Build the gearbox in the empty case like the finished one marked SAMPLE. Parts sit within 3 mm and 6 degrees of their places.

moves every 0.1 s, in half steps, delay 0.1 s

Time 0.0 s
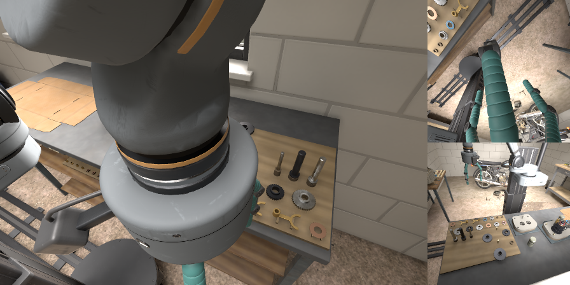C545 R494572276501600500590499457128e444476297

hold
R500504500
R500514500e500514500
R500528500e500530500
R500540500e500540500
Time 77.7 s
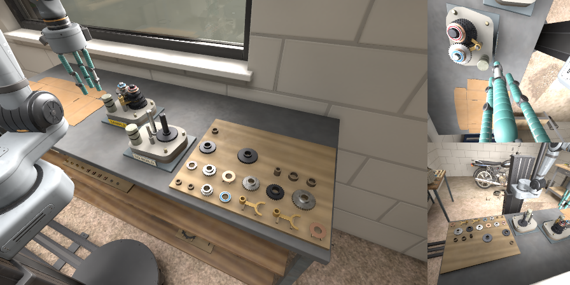C545 R385591423500600500546500411037e383501367

hold
hold
hold
R499500502
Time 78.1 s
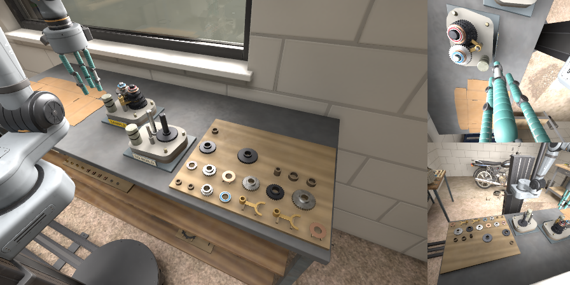C545 R386591423500600500546500411037e384501367

hold
hold
hold
R519502483500500500516
R541502466
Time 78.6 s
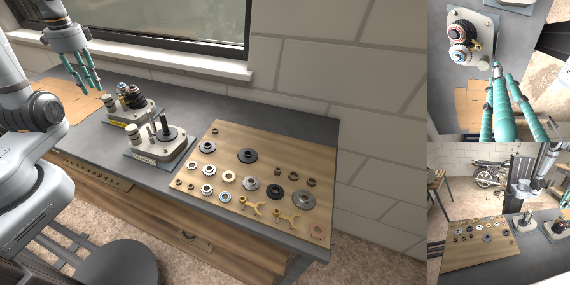C545 R386591423500600500546500411037e383501367

R564502447
R577502436
R582502432
R582504432
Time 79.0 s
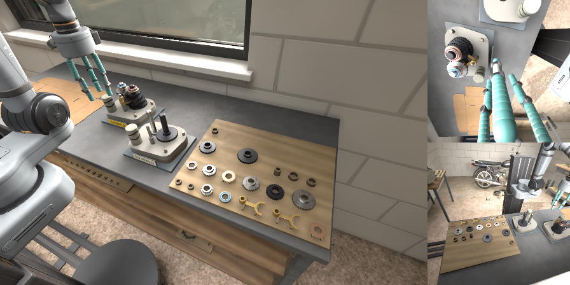C545 R398591413500600501546501411053e388501357

R582504432
R582504432
R583504430
R582504432
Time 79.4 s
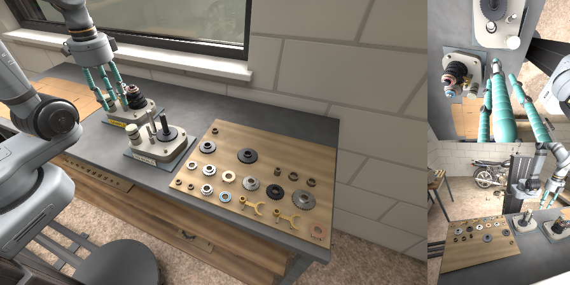C545 R416592398500600501546501411053e392501347

R582506432
R582510432
R582516432
R581520434
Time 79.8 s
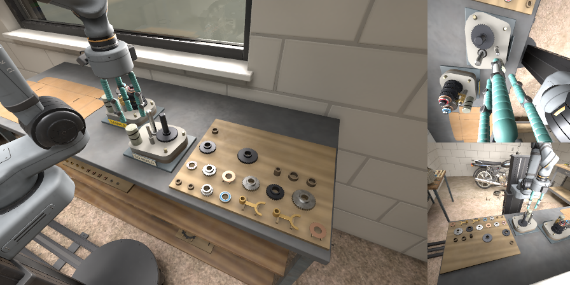C545 R434593384500600501546501411053e398501341

R578526434500500500500
R577532436
R578536434
R577538436
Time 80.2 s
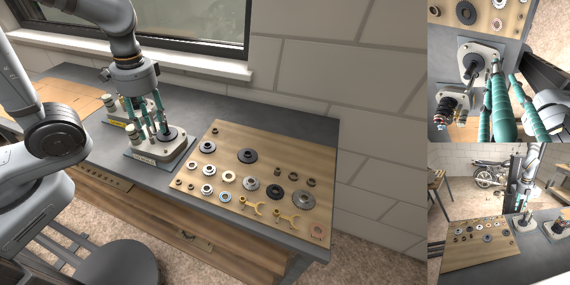C545 R452599369499600501546501411053e408501340

R576538438
R576538438
R578540439
R578540439
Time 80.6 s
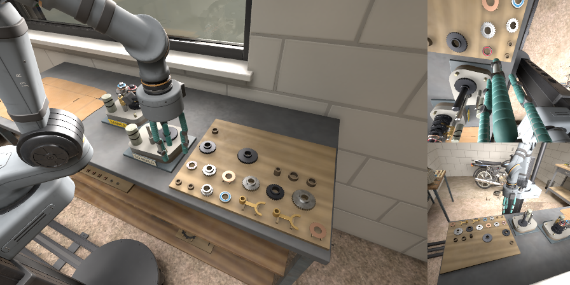C545 R469608356499600500546501411053e423502338

R575538440
R569536445
R551532460
R529528478
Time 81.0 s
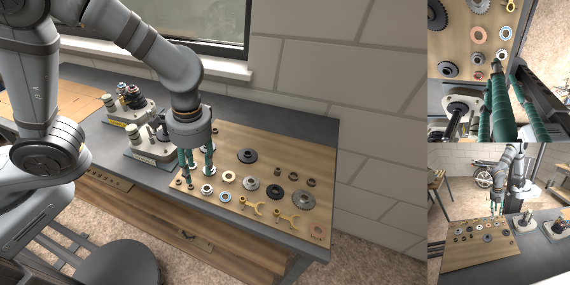C545 R485616342499600500546501411053e440506334

R514520492
R505514499
R500508500
R499504502
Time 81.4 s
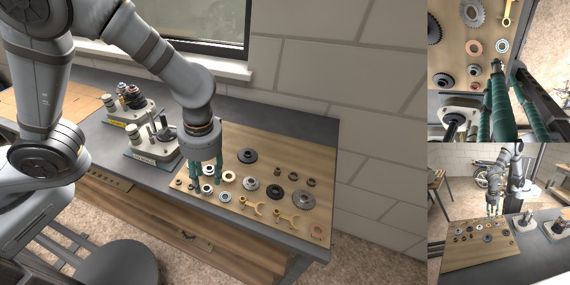C545 R489621339500600500546500411053e445509332

hold
R500500500
hold
hold
R503514499500500500488
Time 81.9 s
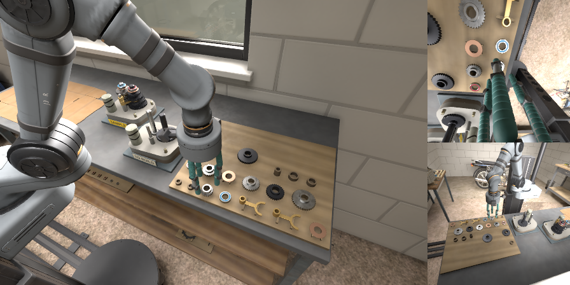C545 R489622339500600500546500411053e446509332

R505526499
R505528499
R503522499
R500514500
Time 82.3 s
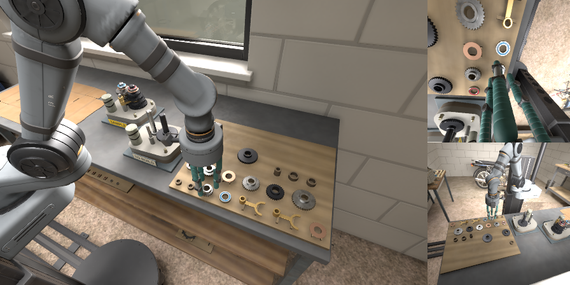C545 R490625339500600500546500411042e449511333

R500510500
hold
hold
hold
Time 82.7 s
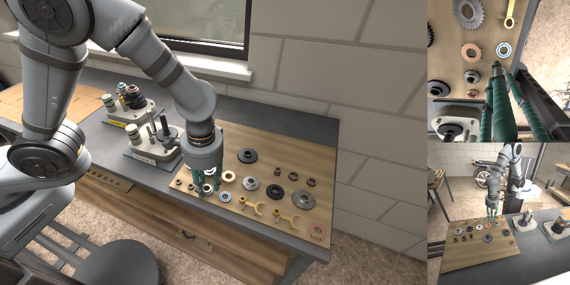C545 R490628339500600500546500411041e450512333

R500500500500500500477
hold
R500500500
hold
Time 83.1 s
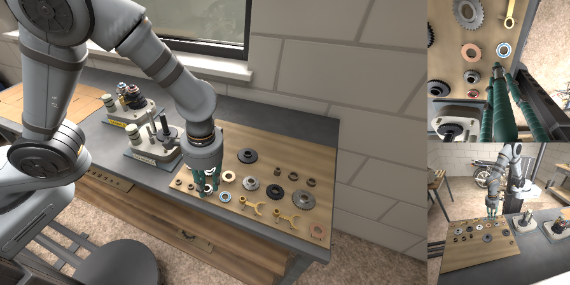C545 R490628339500600500546500411030e450512333

hold
hold
hold
hold
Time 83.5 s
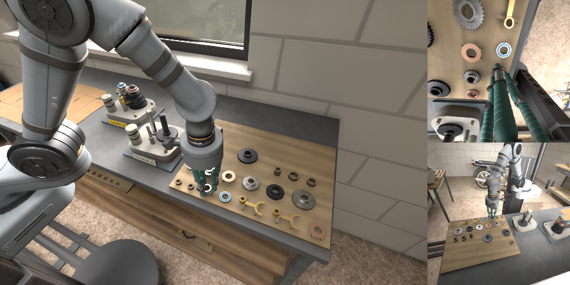C545 R490628339500600500546500411027e450512333

hold
hold
R497476505
R491450511
R473438530500490500500
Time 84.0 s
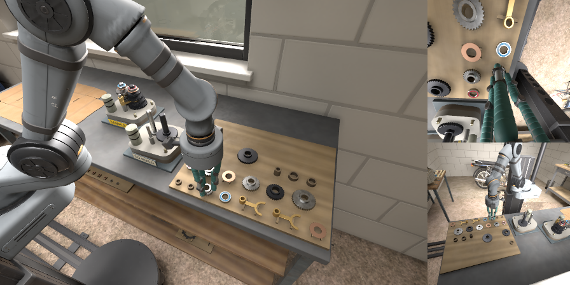C545 R490627339500600500546500411027e449511333

R456440551499480502500
R447442566499478502500
R444446572499476502500
R441448572501476503500
